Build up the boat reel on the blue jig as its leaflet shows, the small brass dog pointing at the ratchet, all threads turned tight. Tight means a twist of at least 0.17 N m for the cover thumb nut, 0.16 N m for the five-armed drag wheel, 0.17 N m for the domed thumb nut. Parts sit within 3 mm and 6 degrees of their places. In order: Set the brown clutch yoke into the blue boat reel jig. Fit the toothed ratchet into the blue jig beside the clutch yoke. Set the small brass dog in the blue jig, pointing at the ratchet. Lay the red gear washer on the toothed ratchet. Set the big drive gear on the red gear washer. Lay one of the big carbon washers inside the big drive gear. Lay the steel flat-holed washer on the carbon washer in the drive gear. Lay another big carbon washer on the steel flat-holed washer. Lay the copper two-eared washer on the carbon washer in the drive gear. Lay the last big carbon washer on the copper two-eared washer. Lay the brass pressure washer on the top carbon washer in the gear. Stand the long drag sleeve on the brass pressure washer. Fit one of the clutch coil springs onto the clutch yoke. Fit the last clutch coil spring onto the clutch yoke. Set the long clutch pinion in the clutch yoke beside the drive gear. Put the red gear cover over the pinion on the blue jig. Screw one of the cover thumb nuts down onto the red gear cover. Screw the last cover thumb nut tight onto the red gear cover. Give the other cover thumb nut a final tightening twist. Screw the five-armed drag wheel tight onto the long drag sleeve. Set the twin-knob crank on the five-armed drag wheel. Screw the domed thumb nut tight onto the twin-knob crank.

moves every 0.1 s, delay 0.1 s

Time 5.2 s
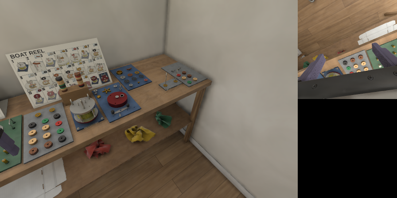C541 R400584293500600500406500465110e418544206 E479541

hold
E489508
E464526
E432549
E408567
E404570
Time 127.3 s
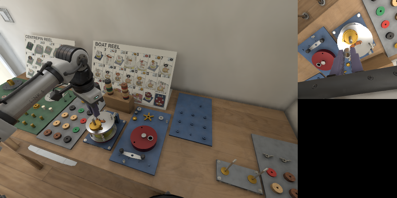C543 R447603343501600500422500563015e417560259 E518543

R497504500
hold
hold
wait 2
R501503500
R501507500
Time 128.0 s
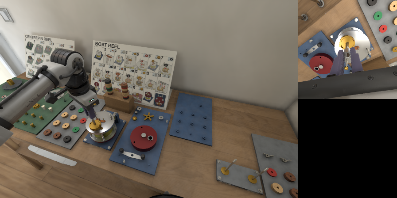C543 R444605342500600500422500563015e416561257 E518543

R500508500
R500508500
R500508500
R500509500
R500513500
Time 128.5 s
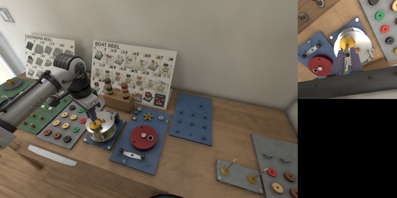C543 R444609342500600500422500563015e416564257 E518543

R500517500
R500517500e499506498
R500513500
R500507500
R500502500
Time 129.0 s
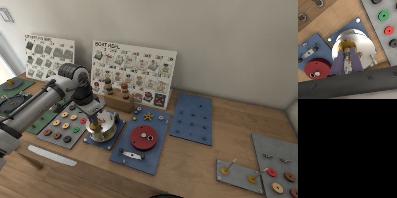C543 R444617342500600500422500563015e415567257 E518543

hold
hold
R500500500500500500510
R500500500500500500506
hold
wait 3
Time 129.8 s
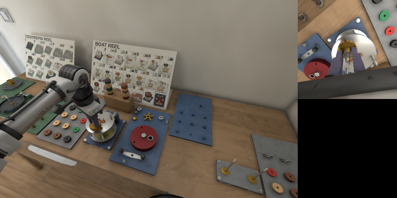C543 R444618342500600500422500563021e415568257 E518543

R500496500
R500490500
R500482500
R500473499
R502472498e502484500
R505479496
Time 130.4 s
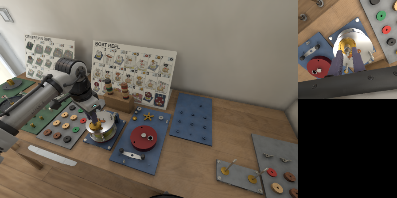C543 R444610342500600500422500563021e416564257 E518543

R511491491500498500500
R519502483500495500500
R527511475500491500500
R532517471500487500500e499501484
R534523469500484499500e500502485
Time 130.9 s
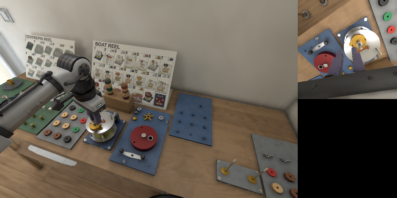C543 R452607335500600501418499557021e416562253 E518543

R534527470500483499500
R532531472500483499500
R529534474499482500500
R524536478499484500500
R519537483500488499500e500513499
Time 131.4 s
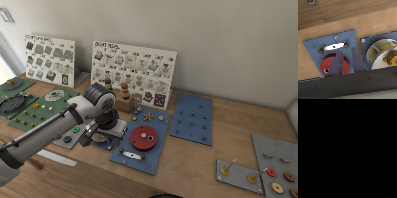C543 R469622319500600501404500528021e415566247 E518543

R512532489500492499500
R505523495500496500500
R502513499
R500505500
hold
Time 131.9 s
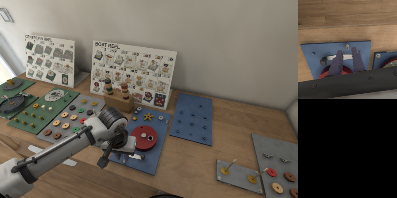C543 R475636314500600500401500516021e414572246 E518543

hold
R500500500
R500503500
R500510500
R500514500
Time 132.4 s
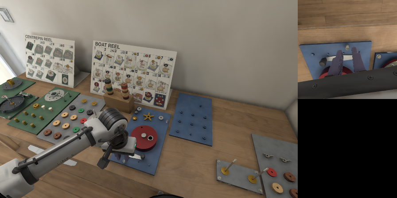C543 R475637314500600501401500516021e414572246 E518543

R500514500
R501511500
R500505500
hold
hold
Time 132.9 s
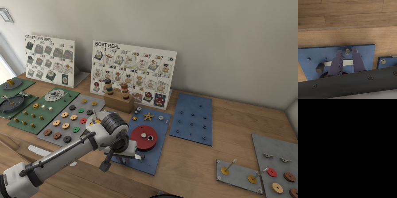C543 R475643314501600500401500516021e414575247 E518543

hold
R500500500500500500486
hold
hold
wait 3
R500497500
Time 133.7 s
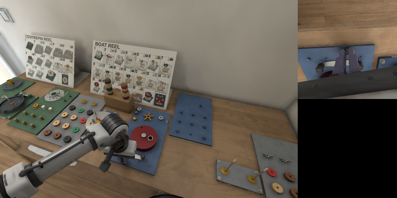C543 R475643314501600501401500516008e414575247 E518543

R500492500
R499484501500499500500
R497474503500498500500e501484500
R493464508500495500500e501478500
R488457515500491500500
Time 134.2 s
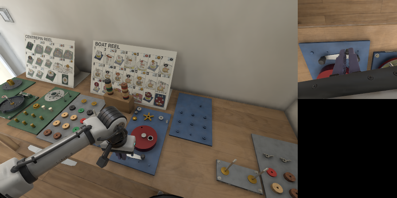C543 R474634315500600501401500514008e414572246 E518543

R482455522500488500500
R478457527500487499500
R474462531500486499500e504480513
R471466534500486500500e504481516
R469471536500486500500e505482519
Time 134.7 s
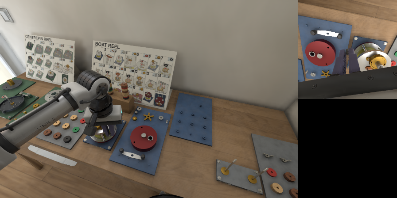C543 R463612329501600500400501490008e416560250 E518543

R467477538500485500500
R467487538500486501500
R469497536500489501500
R475509530500492501500
R483522520e500509512
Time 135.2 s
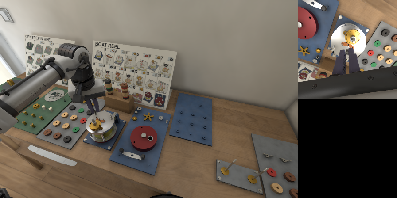C543 R446604349500600500406500467008e418555262 E518543

R491526510501498500500e499510505
R496522503
R499514501
R500506500500500501500
hold
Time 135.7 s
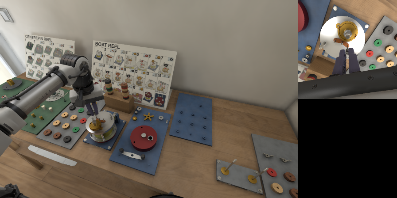C543 R442614353500600500407500464008e418560265 E518543

hold
R500503500
R500507500
R500509500
R500509500
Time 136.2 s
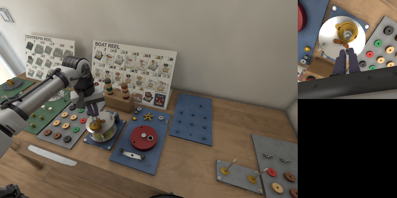C543 R442616352500600500407500464008e418560266 E518543

R500510500
R500510500
R500506500
hold
hold
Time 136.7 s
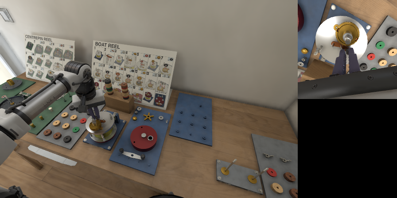C543 R442620352500600500407500464008e417563266 E518543

R500500500500500500513
hold
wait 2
R500499500
R500494500
R501488500
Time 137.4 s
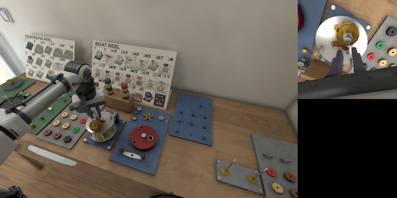C543 R442620352500600500407500464021e417563266 E518543

R505483500e502489501
R512481502e503487504
R528486505e505489513
R542493507e506493519
R552499509e508497526
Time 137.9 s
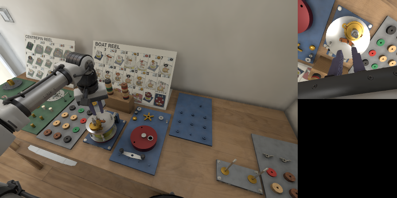C543 R449612353500600500407500464021e419558268 E518543

R557504509e510498530
R558508510e513499534
R558511510e515501536
R558513510e518502538
R557515510e520503538
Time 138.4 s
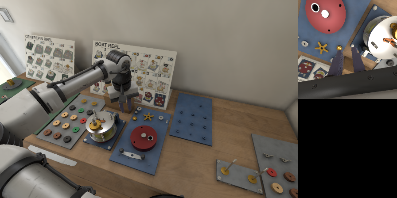C543 R479615358499600500407499464021e425557285 E518543

R557517509e523507539
R556519509e526509539
R554523509e527511537
R551526509e529511535
R543529507e526514529
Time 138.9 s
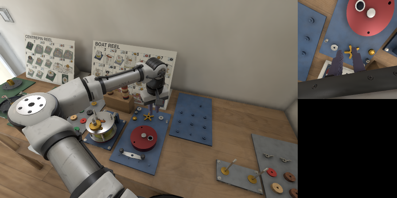C543 R509625363499600500407499464021e439561306 E518543

R533530505e521516522
R519524504e513513513
R508517502e506508506
R502508500
hold
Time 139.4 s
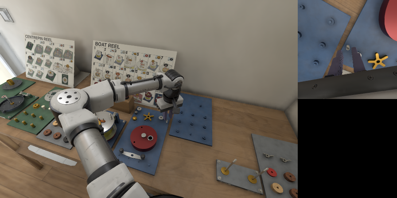C543 R524638365500600500407500464021e449567317 E518543

R499500500
hold
R499501500
R499504500
R498509500
R499510500
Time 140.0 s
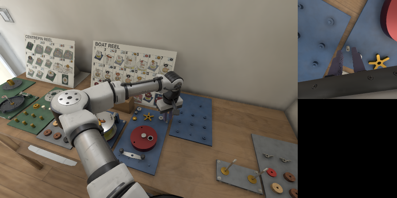C543 R524640365500600500407500464021e448568317 E518543

R500509500
R500506500
hold
hold
hold
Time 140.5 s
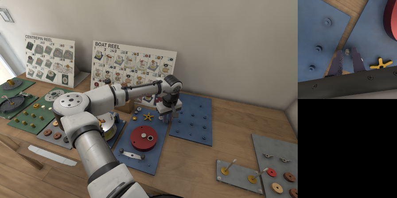C543 R524643365500600500407500464021e448570317 E518543

R500499500500500500486
hold
R500500500
hold
hold
hold
